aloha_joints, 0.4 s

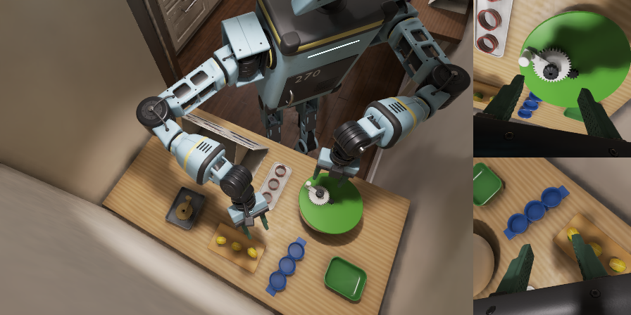R joints 89 77 -86 113 -114 55 35, 499 -399 204, 56 8 -83, 13 -99 0, 50. L joints 102 -2 -90 84 83 -81 -133, 433 -125 229, 16 -15 -98, 64 77 -1, 70. Torso joints 504. Base. Camera 617 -449 1047, -41 8 -91, 34 94 -7
[1.782, -0.039, -1.577, 1.461, 1.441, -1.408, -2.320, 0.63, 1.556, 1.347, -1.494, 1.971, -1.992, 0.960, 0.617, 0.46, 0.504, 0.000, 0.000, 0.000]

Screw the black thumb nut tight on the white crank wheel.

[1.853, 0.166, -1.562, 1.901, 1.214, -1.289, -2.035, 0.63, 1.558, 1.348, -1.492, 1.972, -1.991, 0.962, 0.617, 0.46, 0.503, 0.000, 0.000, 0.000]
